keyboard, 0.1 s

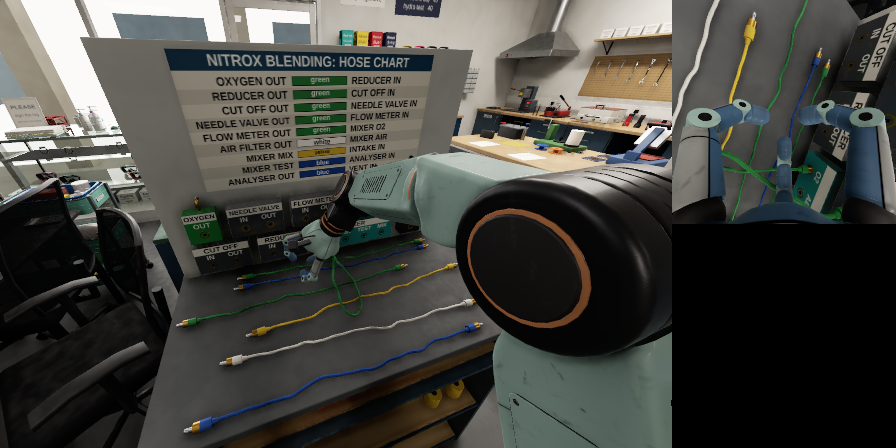R -88 414 471, -51 85 14, -20 -27 94, 36, tips 0 -26 133, 23 13 133, -22 13 133. Base. Head -17 32. Camera 562, 0 53 85, 100 0 0

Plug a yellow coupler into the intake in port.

> a9 f12 s11 q6 x1
